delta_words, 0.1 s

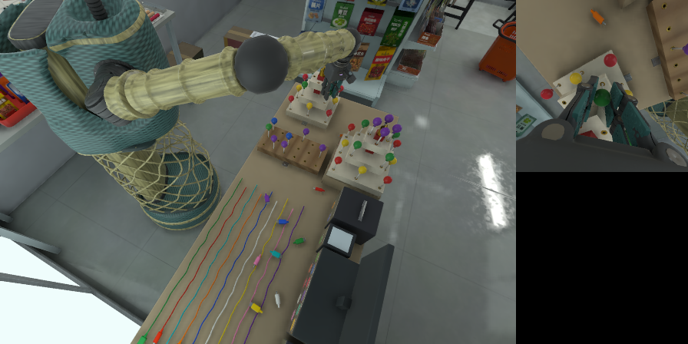R 316 715 821, 1 100 7, -95 3 -32, 23. Base. Camera 1704, 2 86 51, 100 -2 0

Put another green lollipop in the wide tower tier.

R down 1 tipaway 0 open 11 B500500500
